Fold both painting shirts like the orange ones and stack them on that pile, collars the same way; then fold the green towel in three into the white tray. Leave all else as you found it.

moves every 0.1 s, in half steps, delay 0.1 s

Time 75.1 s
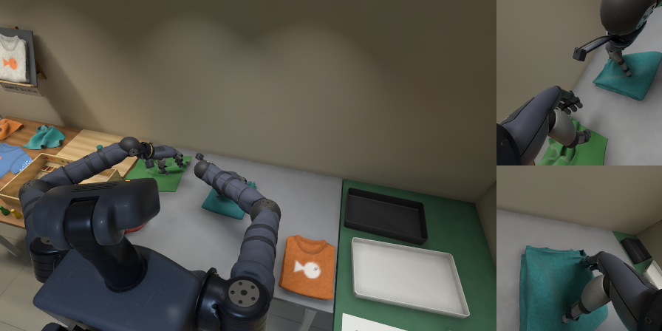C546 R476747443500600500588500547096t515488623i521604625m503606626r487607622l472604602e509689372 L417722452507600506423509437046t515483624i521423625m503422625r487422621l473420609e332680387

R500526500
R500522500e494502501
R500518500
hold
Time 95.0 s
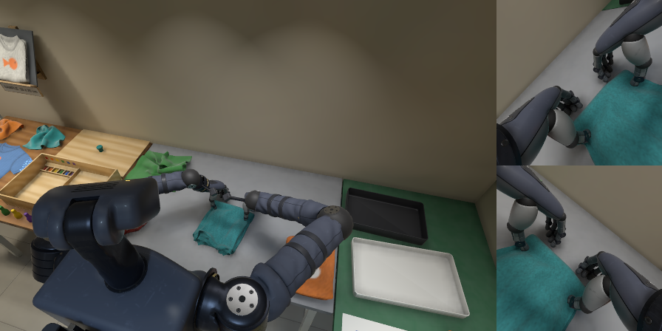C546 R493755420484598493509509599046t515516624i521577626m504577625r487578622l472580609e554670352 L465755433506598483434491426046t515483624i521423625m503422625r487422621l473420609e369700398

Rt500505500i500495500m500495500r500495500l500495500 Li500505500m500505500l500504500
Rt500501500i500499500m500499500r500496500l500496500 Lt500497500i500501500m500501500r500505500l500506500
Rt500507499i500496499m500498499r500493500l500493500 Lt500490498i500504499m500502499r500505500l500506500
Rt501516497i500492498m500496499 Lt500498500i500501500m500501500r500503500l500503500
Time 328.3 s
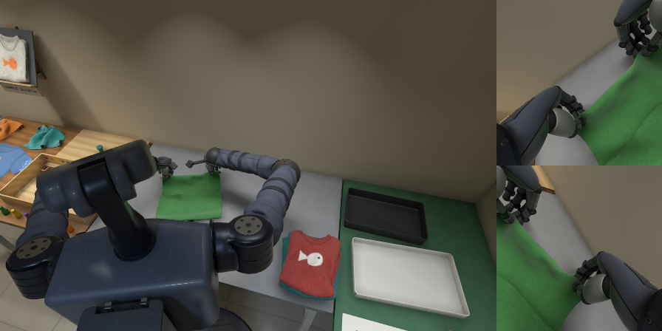C546 R453745467500600501470499595001t517543621i521560625m504558624r487555622l473556609e527676402 L406745463499600501486501401001t517457622i521441626m504443625r487448622l473446609e346678384

R501472463512500501500 L502472465512500501500
R501478459512500501500 L504478460512500501500
R502482456513500502500e528500485 L506482456512502501500
R503488453514500501500m500495498e526504484 L505488454514502501500
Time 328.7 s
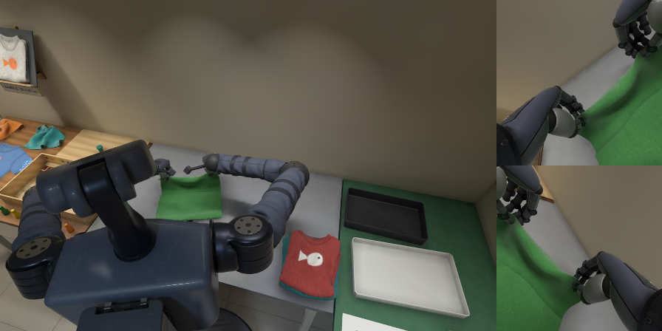C546 R454739459500599511470489595001t517543621i521560625m504558625r487555622l473556609e534676399 L407739455498599511486511402001t517457622i521441626m505443625r487448622l473446609e340678379

R502496452514500501500e523512483 L504494452514500501500
R502502449514500501500e524516481 L505502450514500501500
R502504449516500501500 L505504450516500501500
R502508452516500501500 L503508451516500501500e485520476
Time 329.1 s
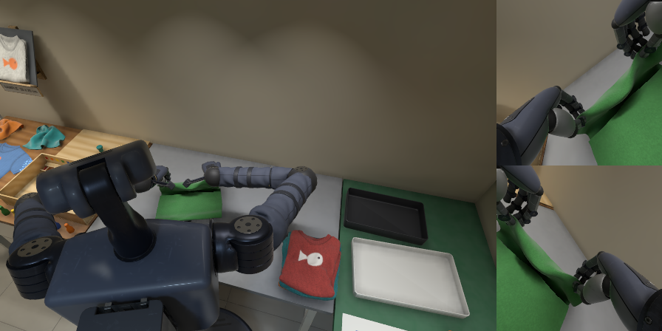C546 R454738449498597523470478593000t517543621i521560625m504558625r487555622l473556609e539678396 L408738445497597523485522404000t517457622i521441626m505443625r487448622l473446609e335681374

R503512453516500501500r500499500 L504512452515500503500t500486494e489522479
R502518456516500501500 L504518457515500503500e495528478
R501526459514500501500 L505526459514500501500e497532477
R501530463513500502500 L504530464513500500500e498530479
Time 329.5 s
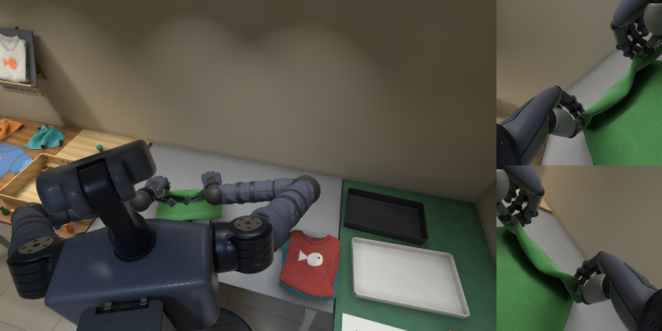C546 R455741439498594535470466589000t517544621i521560625m504558625r487554622l473556609e542684391 L409741435496594534485533407000t517457622i521441626m505442626r487448622l473446609e332686369

R502530470512498501500 L502530470512500501500
R500530475511498499500 L502530474510500502500
R500530479509500500500 L502530478510500502500
R501530484508500503500 L501530484509500500500
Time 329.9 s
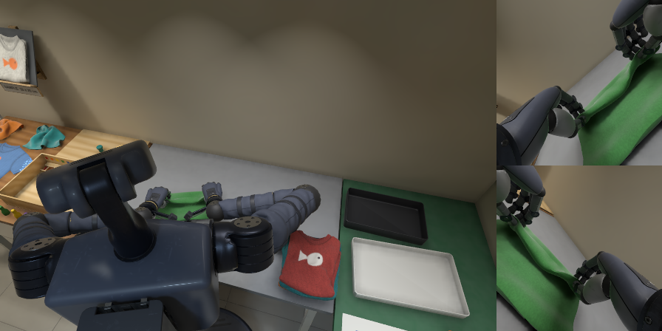C546 R455747433497590543470458586000t517544621i521560625m504558625r487554622l473556609e543690387 L410748429495590542485541410000t517457622i521441626m505442626r487448622l473446609e332693364

R501528486507500501500t500511496 L501528488507500501500
R502518490504500500500 L501518493
Ri499488496l500499500 L500508496503500501500
Rt500511496
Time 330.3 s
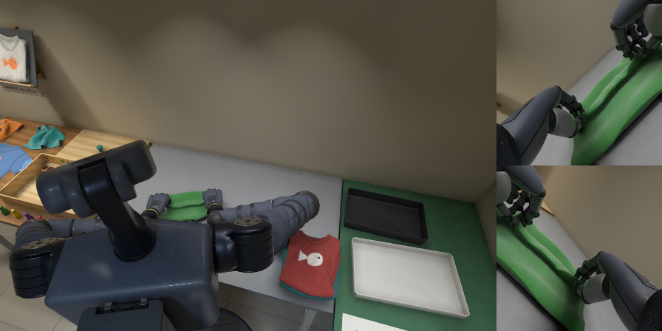C546 R455752431496588547470454584000t517544621i521560625m504558625r487554622l473556609e542695384 L410752427495588546484545412000t517457622i521441626m505442626r487448622l473446609e333697361

L500500500
hold
R500500500t500512495
Ri500487496m501494498
L500498500
Rr500499500l500499500
Ri499486495
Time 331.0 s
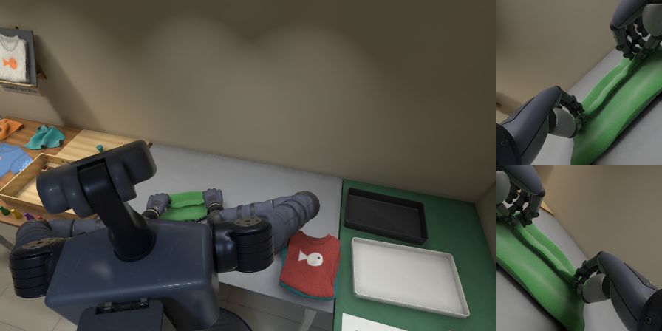C546 R456752431496588547470454584000t518544622i522560626m504558625r487554622l473555609e542695384 L410752427495588547484546412000t517457622i521441626m505442626r487448622l473446609e333697361

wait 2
Rt500512495i498487495 Lt500487495i499512495m500506497l500499500
Rt499502499i499494498m500500499r500505500l499505501 Lt499497498i499506497m500500498r500494500l499494501
Rt498488502i499504499m500508500r500512500l499513501 Lt498511501i500496499m500492499r500492499l499490501
Rt498480503i500509500m500512500r500516500l500516500 Lt498519503i500491500m500489500r500488500l500488500
Rt498480502i500511500m500511500 Lt498520502i500489500m500490500r500491500l501488499
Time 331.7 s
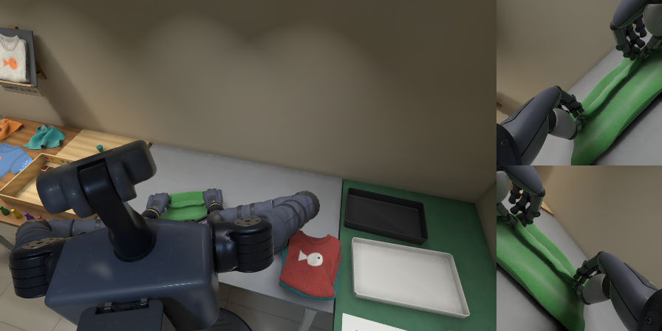C546 R455752431496588547470454584008t516538623i521561625m504562625r487561622l471563610e542695384 L410752427495588547484546412009t516462622i521439625m504438625r487442621l472439610e333697361

Rt499489501i500507500m500506500r500507500l501506499 Lt499512501i500493500r500490500
Ri500502500 Lt500504500m500498500l500494500
hold
Rl500501500 Ll500499500
